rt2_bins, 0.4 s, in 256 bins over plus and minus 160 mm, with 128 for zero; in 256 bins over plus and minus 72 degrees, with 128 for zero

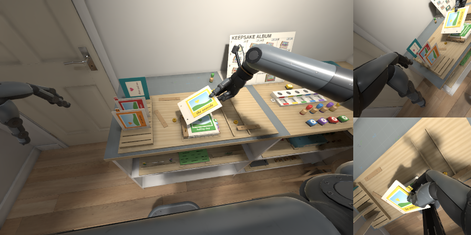R 537 -230 170, -14 87 -47, 24 -43 -87, 0, tips 17 39 123, 24 55 124, 6 54 124, -14 42 57. L 372 294 307, 0 0 -100, -94 34 0, 96, tips 17 13 122, 29 -106 123, 6 -107 125, -18 -107 121. Base. Head -8 52. Camera 125 -11 573, 61 -9 -79, -14 -99 0

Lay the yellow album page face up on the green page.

0 99 107 99 141 143 111 255 128 128 128 128 128 128 128 128 128 128 128 128 128 128 128 128 128 128 0 128 128 128 128 128 128 128 128 128 128 128 128 128 128 128 128 128
